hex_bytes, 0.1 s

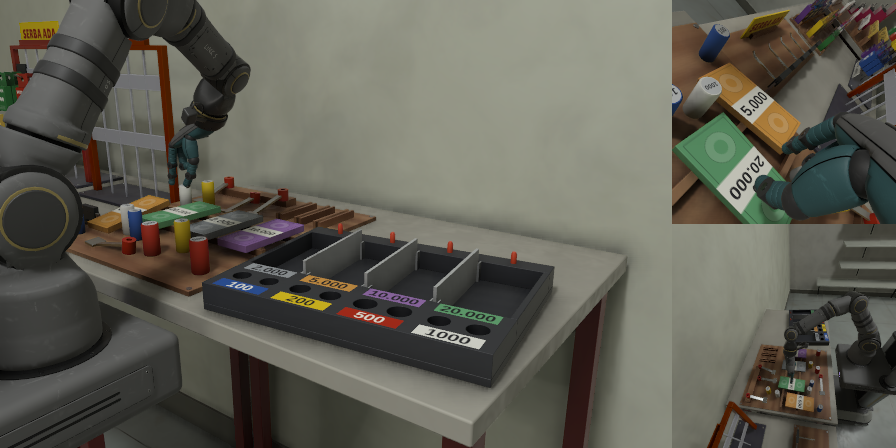R -264 241 1070, 4 100 -3, -79 5 61, 9, tips 22 36 102, 17 85 106, 4 30 61. Base. Camera 324, 0 29 96, 100 1 0

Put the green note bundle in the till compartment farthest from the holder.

80483C86E80080182E9087D375C8068067CD7FB7FA9128F9800800800
